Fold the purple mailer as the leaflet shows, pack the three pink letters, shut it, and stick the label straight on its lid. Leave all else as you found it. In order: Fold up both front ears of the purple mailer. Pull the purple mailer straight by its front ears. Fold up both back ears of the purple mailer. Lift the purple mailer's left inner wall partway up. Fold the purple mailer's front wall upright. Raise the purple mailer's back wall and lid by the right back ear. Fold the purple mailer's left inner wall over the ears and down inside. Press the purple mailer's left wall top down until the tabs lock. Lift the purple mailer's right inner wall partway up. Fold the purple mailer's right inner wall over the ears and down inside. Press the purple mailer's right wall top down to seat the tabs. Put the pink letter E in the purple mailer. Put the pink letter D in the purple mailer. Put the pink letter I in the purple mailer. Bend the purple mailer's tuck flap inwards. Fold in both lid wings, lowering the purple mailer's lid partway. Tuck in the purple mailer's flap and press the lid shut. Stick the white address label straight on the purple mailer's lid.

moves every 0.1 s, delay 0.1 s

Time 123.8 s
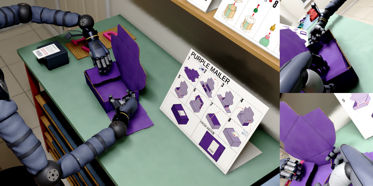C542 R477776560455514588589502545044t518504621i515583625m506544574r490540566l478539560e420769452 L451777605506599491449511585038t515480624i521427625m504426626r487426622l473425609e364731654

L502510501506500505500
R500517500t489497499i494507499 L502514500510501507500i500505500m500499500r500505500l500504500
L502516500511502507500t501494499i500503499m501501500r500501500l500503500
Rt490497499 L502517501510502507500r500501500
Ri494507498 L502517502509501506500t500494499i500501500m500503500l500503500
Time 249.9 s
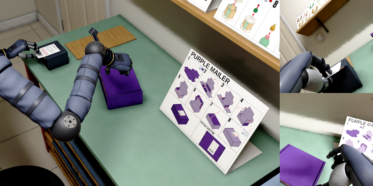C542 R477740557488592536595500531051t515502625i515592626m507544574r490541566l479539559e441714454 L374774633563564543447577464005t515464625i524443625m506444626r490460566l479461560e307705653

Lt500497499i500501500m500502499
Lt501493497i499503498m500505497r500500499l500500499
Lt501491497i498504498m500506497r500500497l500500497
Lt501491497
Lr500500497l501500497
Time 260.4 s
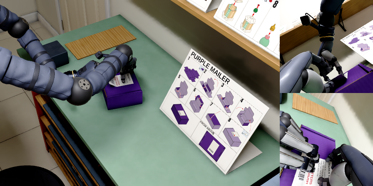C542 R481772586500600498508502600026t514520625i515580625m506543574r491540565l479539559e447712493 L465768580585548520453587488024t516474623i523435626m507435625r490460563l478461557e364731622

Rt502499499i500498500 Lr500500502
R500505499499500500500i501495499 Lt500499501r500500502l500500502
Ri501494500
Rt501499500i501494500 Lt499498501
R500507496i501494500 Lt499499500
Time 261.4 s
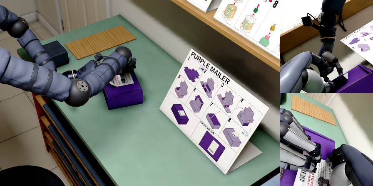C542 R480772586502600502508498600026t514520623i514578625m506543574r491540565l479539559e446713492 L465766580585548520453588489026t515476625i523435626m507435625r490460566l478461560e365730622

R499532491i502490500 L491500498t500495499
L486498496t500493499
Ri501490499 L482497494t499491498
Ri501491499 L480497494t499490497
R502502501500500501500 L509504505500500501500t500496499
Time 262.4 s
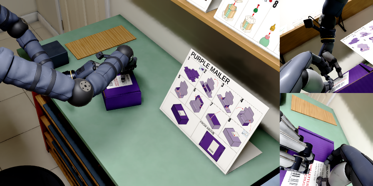C542 R480772587500600501507499600021t516521625i516571625m506543574r491540565l479539559e446713492 L462767580585548520453588489021t515471625i523435626m507435625r490460566l478461560e362731623

R502498501 L482494498499501506500t500514500i500486500m500486500
R502494500t499499500i500501500 L469490497497502511500t500518500i500482500m500482500e480493523
R499490499t500499500 L463489498497503515500e479489527
R495490497500500499500 L464489503497503517500e479485528
R491495489t501500500 L470487513497504518500e481479531
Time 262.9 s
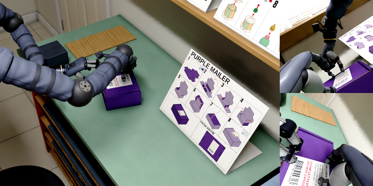C542 R480770587500600501507499600024t514519624i515574626m506543574r491540565l479539559e447712491 L450763579577561517440579488055t515488625i523418626m507418625r490460566l478461560e354729632

R486500483499501499500 L478485523497504518500e483471535
R478501485 L484483532497504518500e484463538
R475504491 L487481538497504518500e484456538
R484513496 L487480541498504519500
R495519500 L488480542498505519500
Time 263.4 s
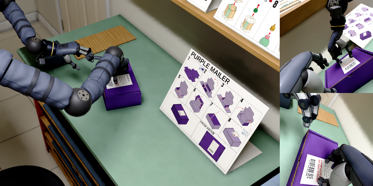C542 R471769580502600500508499600024t515519624i515574626m506543574r491540565l479539559e446714481 L437756592553585508416553489059t515490625i523416626m507416625r490460566l478461560e345711651

R500515501 L489481541497505519500
R500507498 L491483535497503516500
R500496498 L495491520498501509500
R496487498i500503500
R485488496i500501500 L501501500500500501500
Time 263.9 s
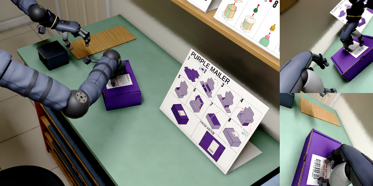C542 R470772580501600500508500600024t515519624i515574625m506543574r491540565l479539559e445715481 L430747611527596502404527494059t515490625i523416626m507416625r490460566l478461560e336689662

R477498494
R483512495i500499500
R495519498
R500515501
R501506499
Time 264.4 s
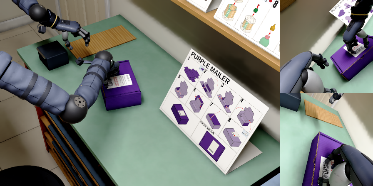C542 R463773579502600501508499600024t515519624i515572625m506543574r491540565l479539559e443717478 L430747611526596502404527494059t515490625i523416626m507416625r490460566l478461560e336689662

R501491498
R501477495i499502500e508489493
R502469489501503500500i500501500e508487484
R502474477502505500500
R503480465502507500500
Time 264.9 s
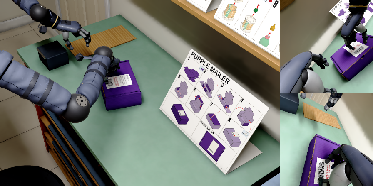C542 R463765576501600501510499599025t515519624i515575625m506543574r491540565l479539559e446714474 L431747611526596502404526494059t515490625i523416626m507416625r490460566l478461560e336689662

R504486458502509500500
R504488456502510500500
R505488456502510500500
R504488456503510500500
R504488456503510500500
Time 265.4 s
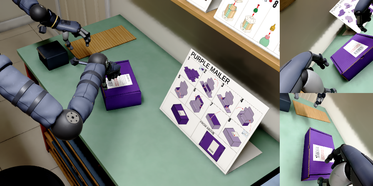C542 R465755552503600505528494596025t515519624i515575625m506543574r491540565l479539559e440708445 L431747611526596502404526494059t515490625i523416626m507416625r490460566l478461560e336689662

R504488456502510499500
R504490461501508499500
R502495479501504500500
R501499495
hold
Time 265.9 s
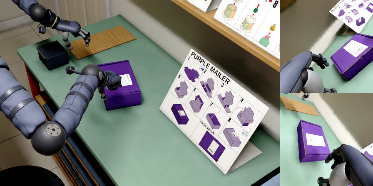C542 R467750534505599509541490591025t515519624i515575625m506543574r491540565l479539559e434700431 L430747610526596502404526494059t515490625i523416626m507416625r490460566l478461560e336689662

R500500501
hold
hold
hold
hold
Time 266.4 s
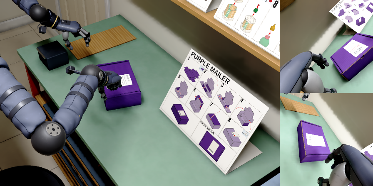C542 R467750534505600509541490591025t515519624i515575625m506543574r491540565l479539559e434700431 L430747611526596502404526494059t515490625i523416626m507416625r490460566l478461560e336689662

hold
hold
R500500500
hold
hold
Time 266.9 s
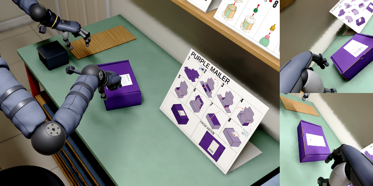C542 R467751534505600508541490591025t515519624i515575625m506543574r491540565l479539559e434700431 L430747611526596502404526494059t515490625i523416626m507416625r490460566l478461560e336689662

hold
hold
hold
hold
hold
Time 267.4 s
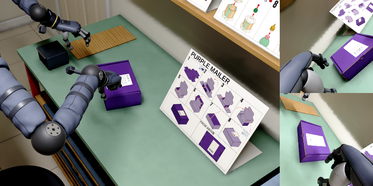C542 R467751534505600509541490591025t515519624i515575625m506543574r491540565l479539559e434700431 L430747611526596502404526494059t515490625i523416626m507416625r490460566l478461560e336689662

done
